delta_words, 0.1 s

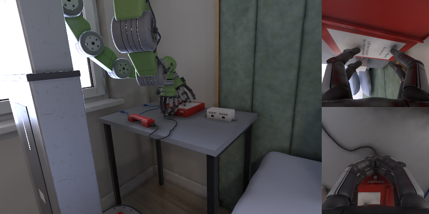R 22 262 943, -4 100 -5, -76 0 65, 0, tips 19 -1 147, 18 8 148, -18 12 146, -18 -12 145. L 150 221 1043, 48 83 -28, 49 1 87, 69, tips 19 42 147, 18 -43 147, -18 -42 147, -18 41 146. Base. Camera 1007, -2 23 97, 100 7 0

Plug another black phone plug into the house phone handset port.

R right 5 down 1 away 4 tipright 1 open 1t500531477i500455465m500459472r500540472 L down 9 near 2 tipaway 0 close 15t500501500i500506501m500500500r500500500 B500500500
